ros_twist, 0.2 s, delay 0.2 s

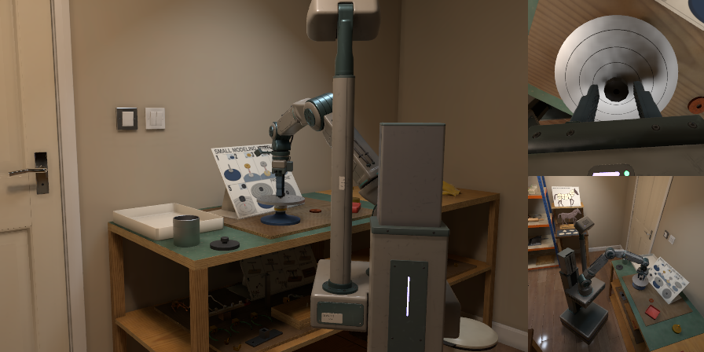R 507 386 125, 0 1 -100, 100 -2 0, 47. Base. Camera -1281 130 419, 98 17 -13, 17 -98 0

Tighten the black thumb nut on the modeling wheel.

twist: {linear: {x: 0.001, y: -0.001, z: -0.002}, angular: {x: 0.00, y: 0.00, z: 1.95}}
gripper: {position: 0.047}
cmd_vel: {linear: {x: 0.000, y: 0.000}, angular: {z: 0.00}}
